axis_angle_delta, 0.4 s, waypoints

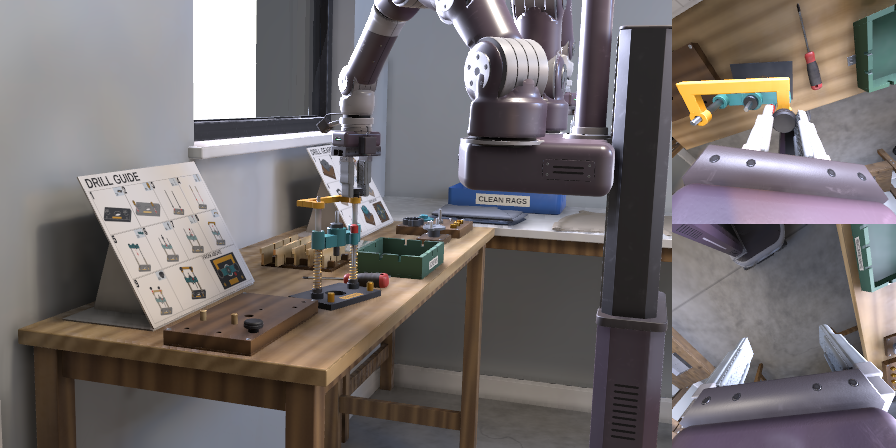R 50 -462 306, 0 0 -100, 96 -27 0, 94. L 408 -120 217, 0 0 -100, -51 -86 0, 31. Base. Camera -156 1529 407, 34 -93 -15, -94 -35 2

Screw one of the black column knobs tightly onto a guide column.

right position: 0.0 0.0 0.0
left position: -0.1 0.0 0.0; rotation: 0.01 0.06 -1.00 0.6; gripper: 4.6
base: 0.0 0.0 0.0
